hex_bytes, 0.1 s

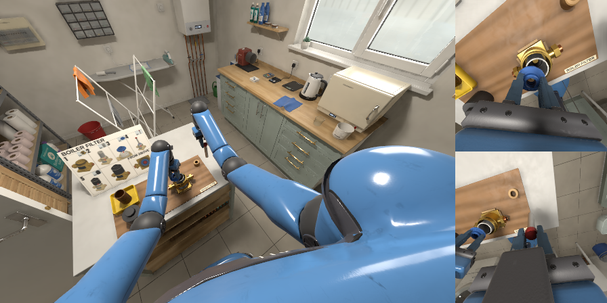R -127 618 581, 0 100 0, 87 0 50, 25. L -293 721 441, 0 100 0, 99 0 -12, 32. Base. Camera 874, 0 76 65, 100 0 0

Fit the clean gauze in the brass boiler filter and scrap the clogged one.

800800800800800800FEF839827808805803825BDB800800800
